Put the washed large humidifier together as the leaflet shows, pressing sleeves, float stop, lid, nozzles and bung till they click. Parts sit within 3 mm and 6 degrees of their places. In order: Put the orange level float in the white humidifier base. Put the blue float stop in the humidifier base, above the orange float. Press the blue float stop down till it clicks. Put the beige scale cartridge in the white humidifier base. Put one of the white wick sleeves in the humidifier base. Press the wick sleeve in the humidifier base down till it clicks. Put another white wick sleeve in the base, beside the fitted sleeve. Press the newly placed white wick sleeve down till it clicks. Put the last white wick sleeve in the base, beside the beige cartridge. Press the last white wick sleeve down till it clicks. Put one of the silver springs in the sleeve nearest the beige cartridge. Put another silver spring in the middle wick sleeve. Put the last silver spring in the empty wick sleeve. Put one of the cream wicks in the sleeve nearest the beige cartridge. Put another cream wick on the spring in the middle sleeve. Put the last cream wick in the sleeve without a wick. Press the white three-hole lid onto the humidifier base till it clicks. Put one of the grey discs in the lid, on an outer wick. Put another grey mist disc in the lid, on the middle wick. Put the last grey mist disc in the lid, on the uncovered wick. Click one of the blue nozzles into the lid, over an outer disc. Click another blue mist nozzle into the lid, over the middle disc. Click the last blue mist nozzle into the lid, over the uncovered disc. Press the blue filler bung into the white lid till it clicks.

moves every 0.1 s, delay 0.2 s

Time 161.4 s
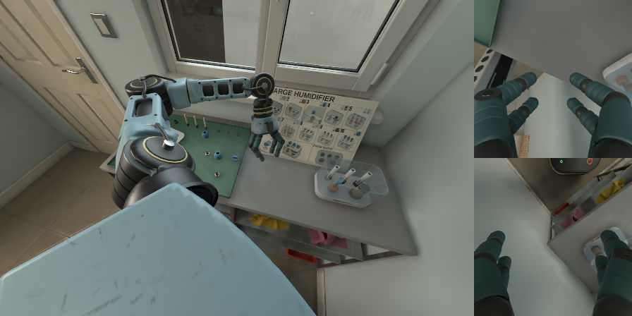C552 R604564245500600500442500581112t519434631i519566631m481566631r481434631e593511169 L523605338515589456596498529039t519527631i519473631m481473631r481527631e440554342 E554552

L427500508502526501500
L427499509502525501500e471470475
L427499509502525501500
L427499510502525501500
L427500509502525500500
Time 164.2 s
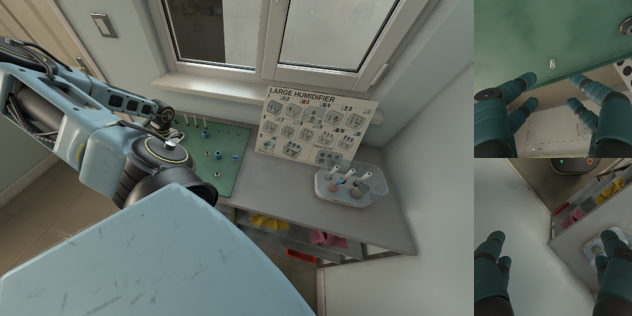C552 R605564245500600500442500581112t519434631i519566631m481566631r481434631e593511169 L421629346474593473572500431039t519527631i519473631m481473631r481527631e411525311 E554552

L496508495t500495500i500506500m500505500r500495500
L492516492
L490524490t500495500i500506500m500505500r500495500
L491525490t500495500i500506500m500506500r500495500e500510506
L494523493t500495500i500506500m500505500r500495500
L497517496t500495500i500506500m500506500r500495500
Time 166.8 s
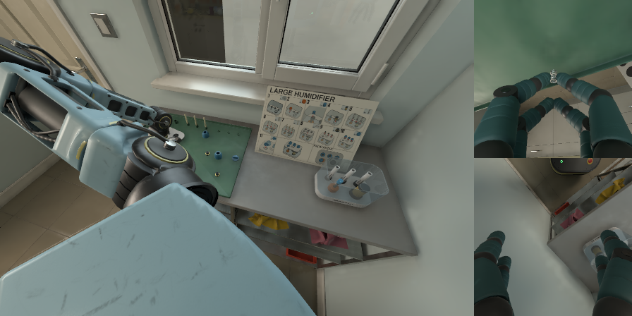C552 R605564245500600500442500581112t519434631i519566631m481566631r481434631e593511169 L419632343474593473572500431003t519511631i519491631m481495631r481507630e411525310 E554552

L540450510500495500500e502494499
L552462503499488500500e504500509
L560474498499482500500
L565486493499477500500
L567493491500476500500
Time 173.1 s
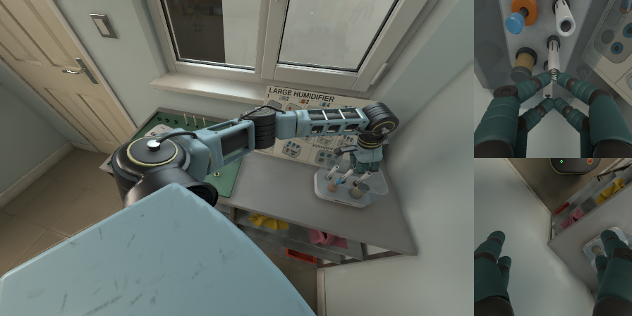C552 R604564244500600500442500581112t519434631i519566631m481566631r481434631e592511169 L610614328537593497510500600003t519511631i519491631m481495631r481507630e512568328 E554552

Lt500504500i500496500m500496500r500504500
Lt500510500i500489499m500487500r500510500
Lt500515499i500483499m500480500r500517500
Li500487499
Lt500506500
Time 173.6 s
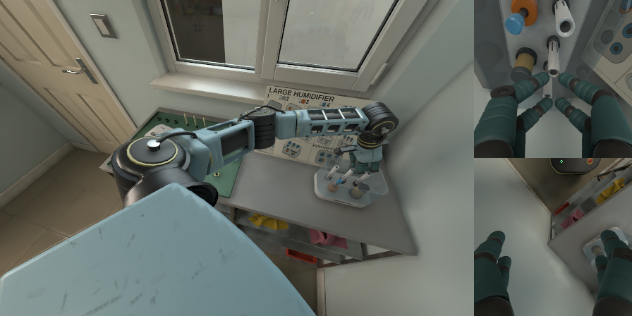C552 R604564244500600500442500581112t519434631i519566631m481566631r481434631e592511169 L610614329537593497510500600014t519516632i519486632m481490631r481512631e512568328 E554552

hold
hold
L498494500
L498484500
L491476501
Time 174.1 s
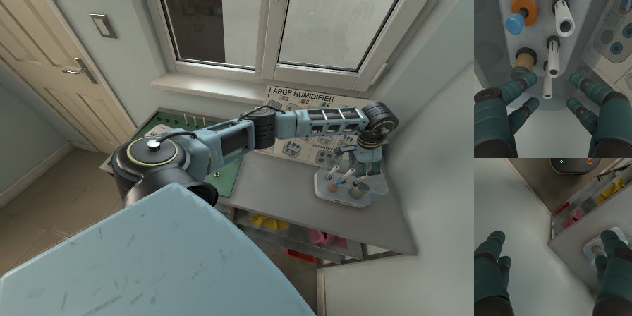C552 R604564244500600500442500581112t519434631i519566631m481566631r481434631e592511169 L610614329537593497510500600038t519527631i519473631m481473631r481526631e512568328 E554552

L480475502500502500500
L464481505500504500500
L450490508500506500500
L440496510499507500500
L433499511499508501500
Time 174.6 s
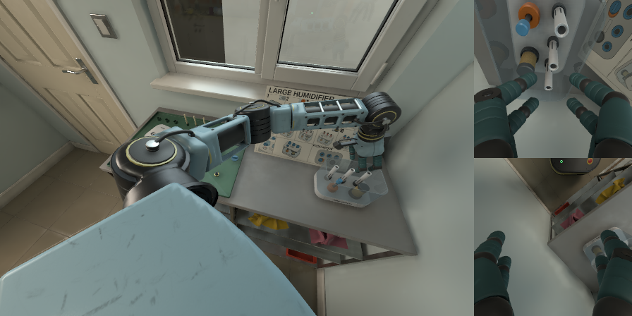C552 R604564244499600500442500581112t519434631i519566631m481566631r481434631e592511169 L604607329537593496511499599038t519527631i519473631m481473631r481527631e507566333 E554552

L430500511499509501500
L429500511500509501500
L429500510500509501500
L429500510499509501500
L429500510499509502500
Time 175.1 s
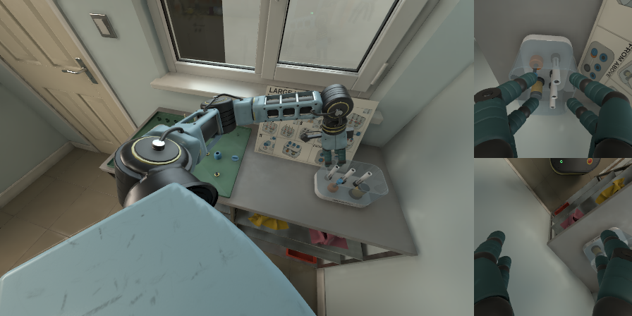C552 R604564244499600500442500581112t519434631i519566631m481566631r481434631e592511169 L579605334538592493522499598038t519527631i519473631m481473631r481527631e483569343 E554552

L429500511499509502500
L430500511499509501500
L430500511499509501500
L429500510499509501500
L429500510500509501500
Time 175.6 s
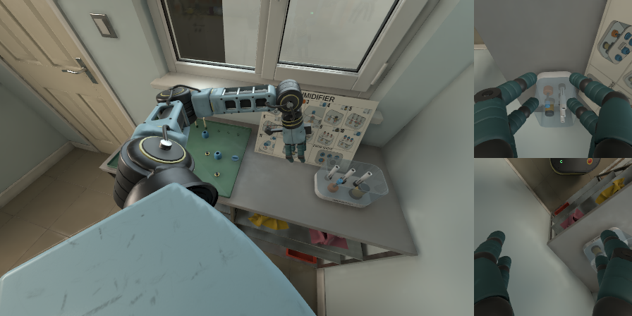C552 R604564245499600500442500581112t519434631i519566631m481566631r481434631e593511169 L550605338536592488533499594038t519527631i519473631m481473631r481527631e454563345 E554552

L429500510500509501500
L430499510500509501500
L430499510499509501500e458453463
L430499510499509501500e464460461
L429499511499509501500
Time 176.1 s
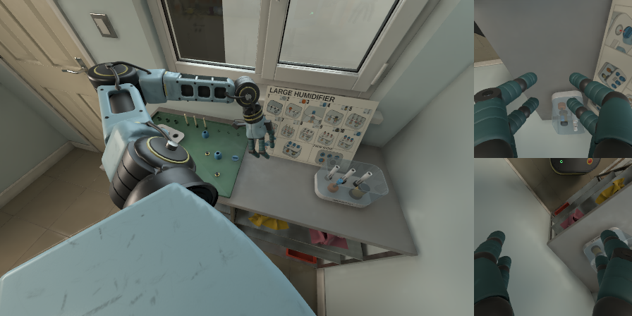C552 R605564245500600500442500581112t519434631i519566631m481566631r481434631e593511169 L522606343534593484545499589038t519527631i519473631m481473631r481527631e429543336 E554552

L429499511500509501500
L429499511500509501500
L430499510500508501500
L430500510500508500500
L430501510500509500500
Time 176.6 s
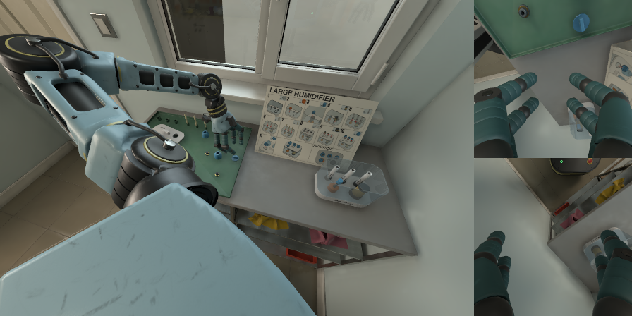C552 R605564245500600500442500581112t519434631i519566631m481566631r481434631e593511169 L493606348531593479556500583038t519527631i519473631m481473631r481527631e415528319 E554552

L430505509500509501500e488498476
L430511508500509501500
L436521504500508501500
L445534499
L460543495500503501500
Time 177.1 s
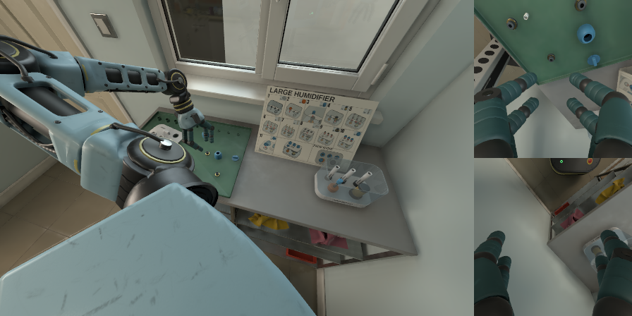C552 R605564245500600500442500581112t519434631i519566631m481566631r481434631e593511169 L464607352529593476565500576038t519527631i519473631m481473631r481527631e409525307 E554552

L477547492
L491542490
L500533491
L502521493
L502511495
